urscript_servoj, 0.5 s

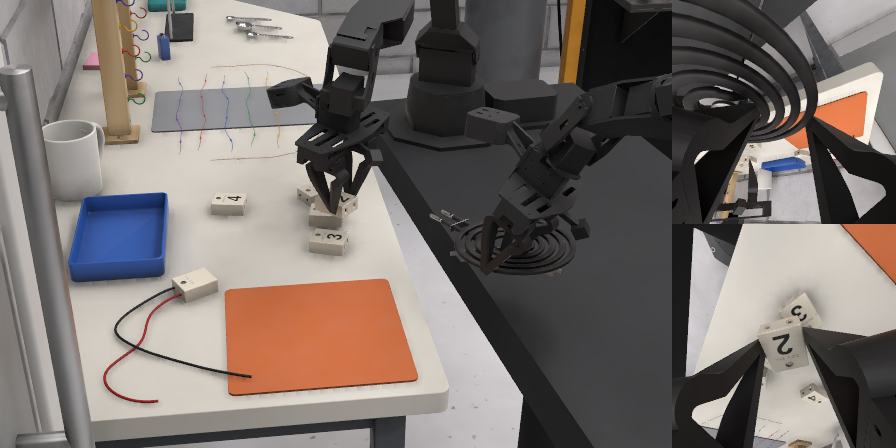R joints 56 24 85 -6 73 107, 332 -106 63, 7 -8 -99, 76 66 0, 35. L joints 78 0 119 -28 46 46, 205 111 83, 39 -23 -89, 73 66 15, 41. Camera 586 959 639, -20 -85 -49, -97 23 0
servoj([0.9762, 0.4143, 1.4796, -0.1074, 1.2778, 1.8640]) # right
rq_move(122) # right
servoj([1.3667, -0.0066, 2.0833, -0.4918, 0.8022, 0.7952]) # left
rq_move(95) # left

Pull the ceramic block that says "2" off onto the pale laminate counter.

servoj([0.8247, 0.5553, 1.3328, -0.1080, 1.2266, 1.4631]) # right
rq_move(160) # right
rq_move(133) # left
